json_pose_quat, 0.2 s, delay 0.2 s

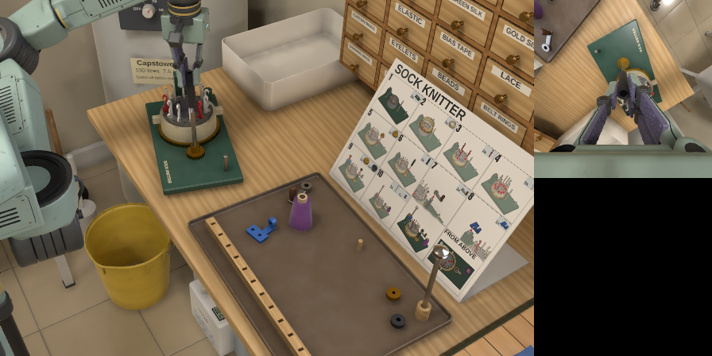R 602 274 238, 0 -1 -100, -78 62 0, 15. Base. Camera 195 -811 1016, 35 64 -68, 88 -47 2
{"arm": {"position": [0.602, 0.274, 0.238], "rotation": [0.005, 0.436, -0.900, 0.004], "gripper": 0.015}, "base": [0.000, 0.000, 0.000]}

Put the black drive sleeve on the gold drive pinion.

{"arm": {"position": [0.602, 0.274, 0.222], "gripper": 0.000}}
